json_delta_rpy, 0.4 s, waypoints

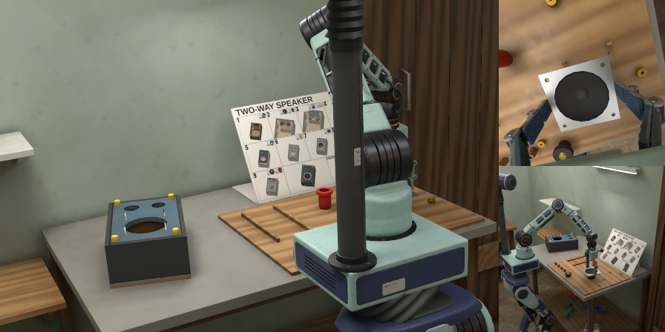R 442 -311 73, 0 0 -100, -13 -99 0, 119. Base. Camera -1165 812 796, 87 -39 -31, -43 -90 -7

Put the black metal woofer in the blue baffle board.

{"arm": {"position": {"x": -0.3, "y": 1.4, "z": 15.0}, "rotation": {"roll": 0.0, "pitch": 0.0, "yaw": 0.5}, "grip": 0.77}, "base": {"forward": 0.0, "left": -0.1, "turn_left": 0.0}}
